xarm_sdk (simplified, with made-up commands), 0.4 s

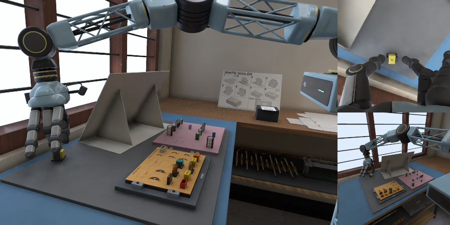R 855 341 75, -18 -3 -98, -47 88 6, 45, tips 0 -35 176, 30 125 157, 0 33 178, -30 123 159. Base. Camera 346 827 330, 33 -92 -23, -94 -35 6
arm.set_servo_cartesian([855.5, 340.5, 75.4, 176.5, -10.0, -151.3])
arm.set_gripper_position(249)
arm.move_thumb(0.0, -35.2, 175.8)
arm.move_index(30.3, 124.5, 156.7)
arm.move_middle(0.0, 32.7, 178.4)
arm.move_ring(-30.3, 122.8, 158.7)
base.move(0.0, 0.0, 0.0)

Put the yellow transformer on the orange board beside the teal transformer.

arm.set_servo_cartesian([864.2, 339.0, 73.9, 177.4, -9.9, -152.7])
arm.set_gripper_position(248)
arm.move_thumb(0.0, -35.0, 176.1)
arm.move_index(30.3, 124.6, 156.6)
arm.move_middle(0.0, 32.2, 178.5)
arm.move_ring(-30.3, 125.0, 156.9)
base.move(0.1, 0.0, 0.0)
